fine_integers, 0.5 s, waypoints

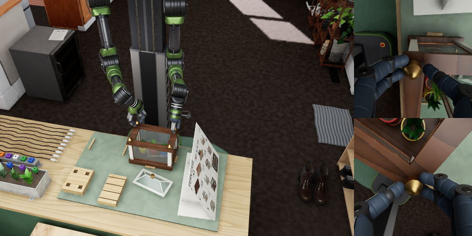R 471 94 1027, 1 0 -100, 66 -75 1, 21, tips 0 -20 144, 12 18 146, -12 18 146. L 470 319 1028, -2 0 -100, 100 -6 -2, 22, tips 0 23 145, 12 -14 147, -12 -19 147. Base. Camera 1686 591 2301, -71 -15 -69, -22 97 1
47123,9408,102744,29318,11144,105,2057,0,-2010,14411,1152,1754,14595,-1151,1761,14618,46952,31936,102781,-22777,-21504,215,2200,0,2268,14472,1151,-1436,14652,-1152,-1850,14693,0,0,0

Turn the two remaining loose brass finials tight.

47097,9494,102761,30624,6904,71,111,0,45,13607,1152,-93,13874,-1152,55,13926,47128,31909,102863,-25645,-18160,52,228,0,1146,14191,1151,-578,14348,-1151,-791,14376,13,-2,0
